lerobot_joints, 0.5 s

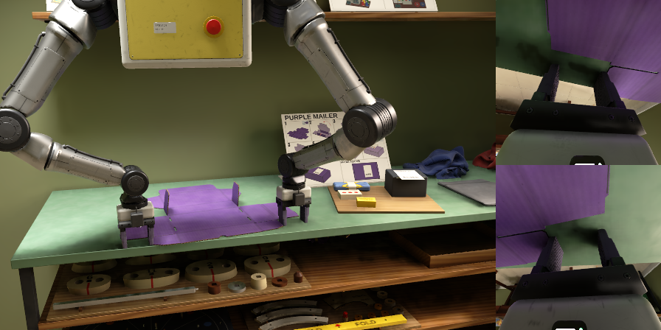R joints -28 34 -26 106 15 -66 17, 154 -282 12, 0 0 -100, 29 -96 0, 60. L joints -27 36 -59 109 -7 -66 85, 16 168 12, 0 0 -100, 30 -96 0, 60. Torso joints 562. Base. Camera -1208 -107 534, 97 -3 -25, -3 -100 -1
{"right_j1.pos": -28.3, "right_j2.pos": 34.2, "right_j3.pos": -26.2, "right_j4.pos": 106.3, "right_j5.pos": 15.0, "right_j6.pos": -65.8, "right_j7.pos": 16.8, "right_grip.pos": 63, "left_j1.pos": -26.6, "left_j2.pos": 35.8, "left_j3.pos": -58.5, "left_j4.pos": 108.8, "left_j5.pos": -6.9, "left_j6.pos": -65.9, "left_j7.pos": 84.8, "left_grip.pos": 64, "t1.pos": 562.1, "forward.pos": 0.0, "left.pos": 0.0, "turn_left.pos": 0.0}

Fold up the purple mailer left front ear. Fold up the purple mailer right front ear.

{"right_j1.pos": -28.4, "right_j2.pos": 34.0, "right_j3.pos": -26.4, "right_j4.pos": 106.3, "right_j5.pos": 14.5, "right_j6.pos": -65.7, "right_j7.pos": 16.9, "right_grip.pos": 64, "left_j1.pos": -27.1, "left_j2.pos": 35.7, "left_j3.pos": -58.7, "left_j4.pos": 113.4, "left_j5.pos": -7.4, "left_j6.pos": -70.2, "left_j7.pos": 84.6, "left_grip.pos": 64, "t1.pos": 561.8, "forward.pos": 0.0, "left.pos": 0.0, "turn_left.pos": 0.0}
